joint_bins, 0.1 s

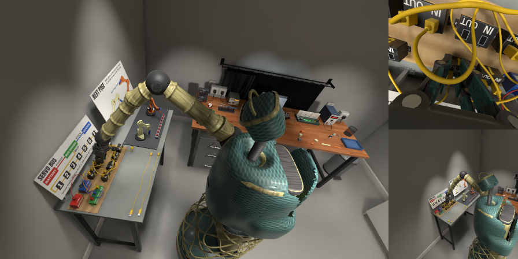R joints 127 5 7 93 -26 -22 26, 867 -217 61, 25 -2 -97, 7 100 0, 18. Torso joints 706. Base. Camera 400 503 1140, -10 -71 -70, -99 -1 15

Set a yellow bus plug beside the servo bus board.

137 131 130 131 128 120 123 41 128 128 128 128
